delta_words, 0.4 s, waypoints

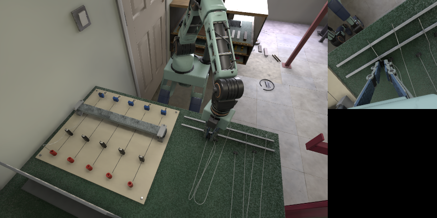R 185 622 345, 0 100 0, 81 0 -59, 15. Base. Camera 644, -2 78 62, 100 2 0

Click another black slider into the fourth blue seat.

R left 20 up 38 away 5 ccw 1 close 15 B500500500
